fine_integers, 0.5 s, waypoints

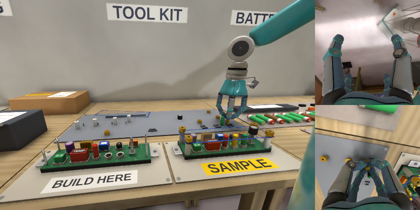R 263 -549 887, 1 0 -100, -28 96 -1, 5, tips 0 -9 122, 9 0 121, 0 9 122, -9 0 122. L 311 398 1148, 0 0 -100, 0 -100 0, 126, tips 0 73 123, 73 0 123, 0 -73 123, -73 0 123. Base. Head -46 17. Camera 142 -67 1057, 67 -69 -29, -72 -70 0
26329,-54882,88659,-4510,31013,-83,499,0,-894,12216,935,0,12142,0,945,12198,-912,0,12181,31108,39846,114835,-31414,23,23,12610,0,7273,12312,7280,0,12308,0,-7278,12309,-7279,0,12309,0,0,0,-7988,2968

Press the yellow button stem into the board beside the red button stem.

26338,-54175,92159,-4514,31008,-81,0,0,441,11444,-876,0,10998,0,-998,10961,1020,0,10943,31093,39855,114841,-31415,19,26,12610,0,7273,12311,7281,0,12308,0,-7278,12309,-7279,0,12308,0,-2,2,-7916,2962
